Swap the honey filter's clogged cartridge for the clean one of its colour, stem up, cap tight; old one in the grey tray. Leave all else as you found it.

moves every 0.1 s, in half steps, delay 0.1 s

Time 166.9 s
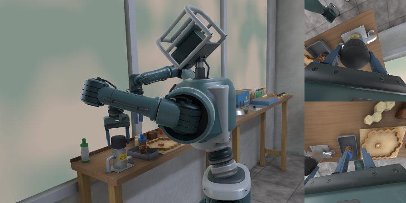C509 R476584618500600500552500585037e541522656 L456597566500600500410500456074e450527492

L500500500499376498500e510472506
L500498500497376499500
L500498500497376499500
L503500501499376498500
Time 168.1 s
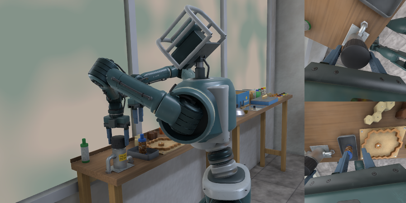C509 R477584618500600500552500585037e541522656 L456597566500600500594500466074e458511497

hold
hold
L500500500500524500486
L500500500500550500500
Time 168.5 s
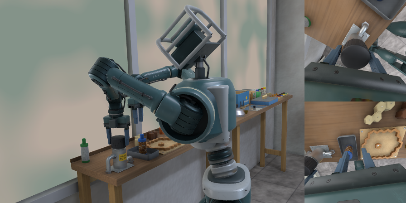C509 R476584618500600500552500585037e541522656 L456597565500600500592500461071e457512497

L500500500501582502500
L500500500501608502500
L500500500503622501500
L500500500503624501492
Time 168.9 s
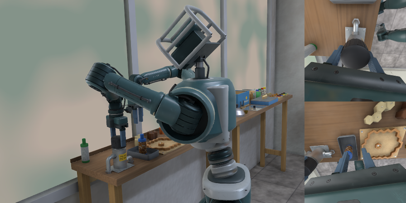C509 R476584618500600500552500585037e541522656 L456597566500600499545499411065e454517495

L500500500504624503500
L500500500504624503500
L500500500505624502500
L500500500504624500500
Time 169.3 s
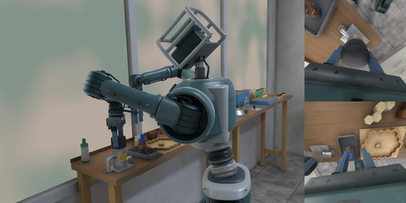C509 R476584618500600500552500585037e541522656 L456597566500600498460498408065e451523494

L500500500504626500500
L500500500504626500500e491518489
L500500500504624500500
L500500500503624498500
